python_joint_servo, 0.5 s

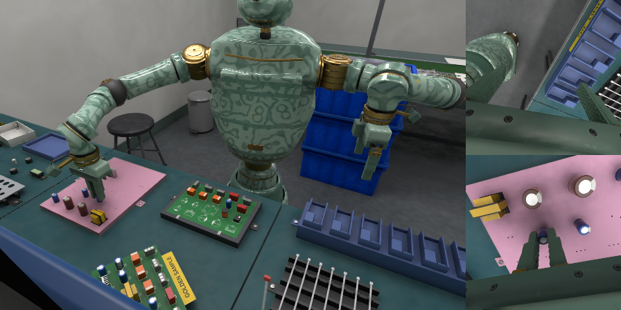R joints 73 56 -62 81 112 -113 72, 541 -408 29, 1 0 -100, -23 -97 0, 15. L joints 97 69 -72 122 145 -130 12, 405 311 171, -1 0 -100, 100 1 -1, 110. Torso joints 284. Base. Camera 1070 102 574, -82 -17 -54, -21 98 2
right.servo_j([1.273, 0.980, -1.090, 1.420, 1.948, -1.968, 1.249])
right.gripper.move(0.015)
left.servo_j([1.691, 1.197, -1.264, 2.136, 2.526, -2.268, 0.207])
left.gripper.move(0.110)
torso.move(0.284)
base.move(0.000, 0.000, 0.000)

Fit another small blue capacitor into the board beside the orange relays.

right.servo_j([1.403, 0.969, -1.146, 1.557, 2.099, -2.112, 1.489])
right.gripper.move(0.010)
left.servo_j([1.690, 1.197, -1.264, 2.135, 2.526, -2.268, 0.206])
